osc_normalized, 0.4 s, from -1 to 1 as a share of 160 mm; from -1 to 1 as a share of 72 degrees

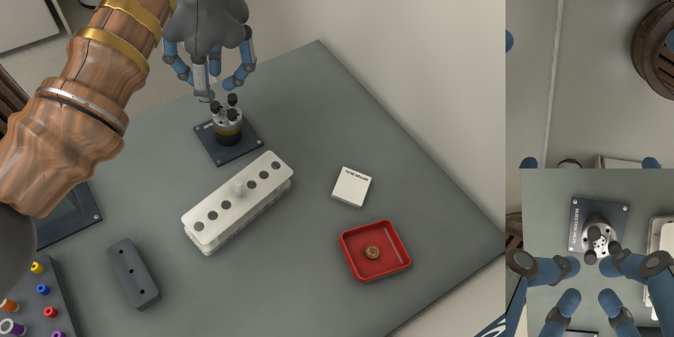R 600 -123 172, 1 0 -100, -7 -100 0, 35, tips 0 -28 179, 27 0 179, 0 27 179, -27 0 179. L 468 357 109, 1 -1 -100, 0 -100 1, 195, tips 0 110 179, 110 0 179, 0 -110 179, -110 0 179. Base. Camera 688 -595 688, -1 50 -86, 100 6 2

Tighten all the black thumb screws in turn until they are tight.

[-0.057, -0.011, 0.291, -0.002, 0.003, 0.454, 0.18, 0.000, -0.104, 0.000, 0.103, 0.000, -0.001, 0.000, 0.101, -0.001, -0.103, 0.000, -0.001, -0.004, 0.002, 0.001, 0.000, 0.000, 0.000, -1.00, 0.000, 0.000, 0.000, 0.000, 0.000, 0.000, 0.000, 0.000, 0.000, 0.000, 0.000, 0.000, 0.000, 0.000, 0.000]
